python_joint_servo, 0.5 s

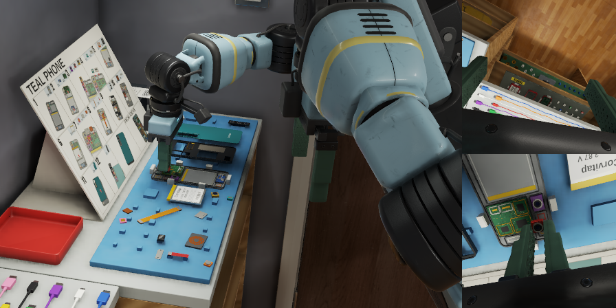R joints 123 66 -95 102 -90 89 -129, 499 -393 49, 0 -1 -100, 27 96 -1, 12. L joints 159 40 -81 114 -46 106 -96, 331 157 335, 0 0 -100, 0 100 0, 110. Torso joints 378. Base. Camera 538 923 744, -12 -88 -45, -99 10 7
right.servo_j([2.139, 1.158, -1.650, 1.778, -1.565, 1.545, -2.245])
right.gripper.move(0.012)
left.servo_j([2.781, 0.695, -1.418, 1.997, -0.803, 1.847, -1.684])
left.gripper.move(0.110)
torso.move(0.378)
base.move(0.000, 0.000, 0.000)

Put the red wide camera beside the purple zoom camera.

right.servo_j([2.121, 1.151, -1.651, 1.777, -1.569, 1.522, -2.255])
right.gripper.move(0.009)
